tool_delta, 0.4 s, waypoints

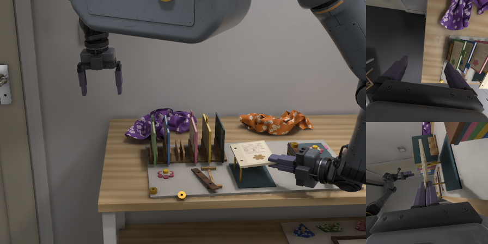R 257 647 1314, -85 7 53, 9 100 1, 6. L -235 505 1491, 5 100 5, 100 -5 -1, 94. Base. Camera 731, 0 38 93, 100 -1 0

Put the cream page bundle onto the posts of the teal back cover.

R499540506490501491494 L500500500 B500500500
